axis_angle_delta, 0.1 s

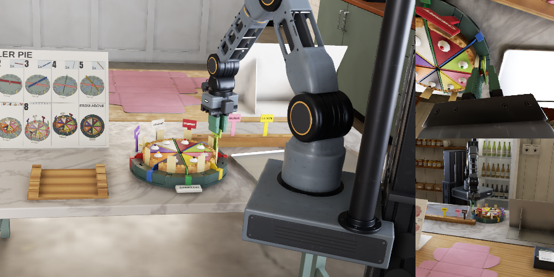R 363 -304 110, 0 0 -100, -64 -77 0, 16. Base. Camera 0 1353 721, 21 -91 -36, -96 -26 8

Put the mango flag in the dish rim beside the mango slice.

position: -0.4 -0.5 1.9; rotation: -0.02 -0.01 1.00 1.0
base: 0.0 0.0 0.0
